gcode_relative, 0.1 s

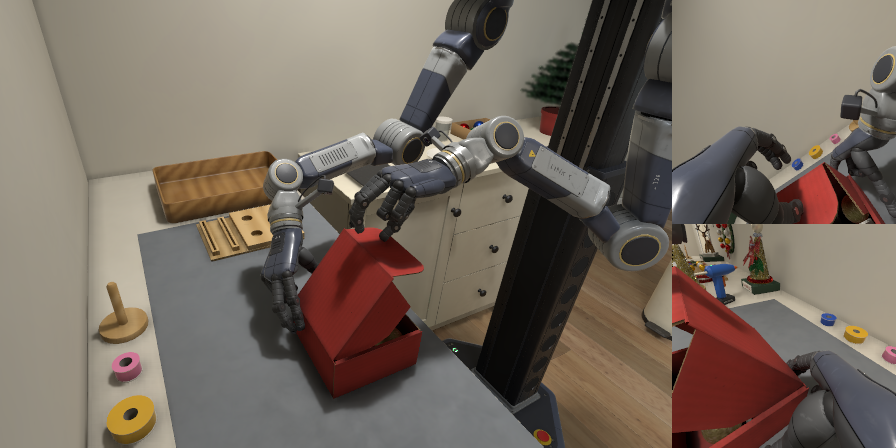R 574 6 54, -31 46 -84, 80 60 3, 96, tips 15 -12 123, 24 106 124, 6 106 125, -10 40 66, -22 39 59. L 495 57 218, 53 -1 -85, -85 1 -53, 45, tips 15 -17 124, 23 -77 125, 7 -77 125, -10 -40 66, -21 -39 60. Base. Camera 812 503 545, -42 -75 -51, -88 48 3

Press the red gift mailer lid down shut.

T2 G91 G1 X-2.2 Y-0.2 Z-11.6 A0.0 B0.0 C0.0 S49.7
